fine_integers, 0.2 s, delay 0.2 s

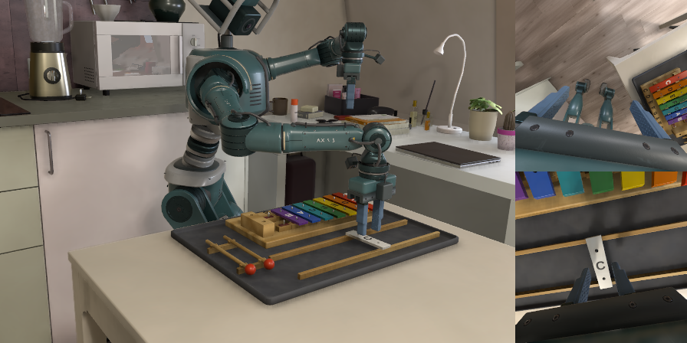R 464 -510 897, 0 0 -100, 69 72 0, 39. L 416 2 1113, 0 0 -100, 0 -100 0, 110. Base. Camera 369 -1697 1334, -13 96 -26, 99 14 2
46412,-50998,89661,11669,29132,37,3883,41648,212,111331,-31415,-6,-2,11000,0,0,0

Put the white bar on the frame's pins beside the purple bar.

46294,-50987,87885,11728,29121,37,3883,41655,206,111330,-31414,-5,-2,11000,-6,8,-1
